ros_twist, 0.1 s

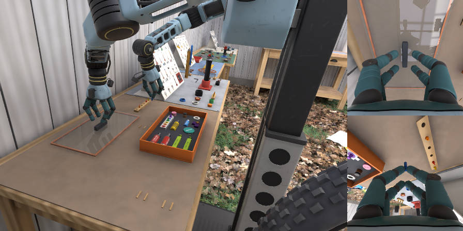R 417 -164 90, -14 -31 -94, 89 -45 1, 2, tips 19 -7 132, 19 10 132, -19 6 131, -19 -7 131. L 522 103 54, 0 0 -100, -100 -5 0, 26, tips 18 21 131, 19 -21 131, -19 -21 131, -19 21 131. Base. Camera 36 707 422, 28 -86 -42, -94 -34 8

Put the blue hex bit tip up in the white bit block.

right_twist: {linear: {x: -0.197, y: 0.133, z: 0.001}, angular: {x: 0.00, y: 0.00, z: 0.00}}
right_gripper: {position: 0.000}
right_thumb: {thumb_x: 0.000, thumb_y: 0.000, thumb_z: 0.000}
right_index: {index_x: 0.000, index_y: 0.000, index_z: 0.000}
right_middle: {middle_x: 0.000, middle_y: 0.000, middle_z: 0.000}
right_ring: {ring_x: 0.000, ring_y: 0.000, ring_z: 0.000}
left_twist: {linear: {x: 0.000, y: 0.000, z: 0.000}, angular: {x: 0.00, y: 0.00, z: 0.00}}
left_gripper: {position: 0.026}
left_thumb: {thumb_x: 0.000, thumb_y: 0.000, thumb_z: 0.000}
left_index: {index_x: 0.000, index_y: 0.000, index_z: 0.000}
left_middle: {middle_x: 0.000, middle_y: 0.000, middle_z: 0.000}
left_ring: {ring_x: 0.000, ring_y: 0.000, ring_z: 0.000}
cmd_vel: {linear: {x: 0.000, y: 0.000}, angular: {z: 0.00}}
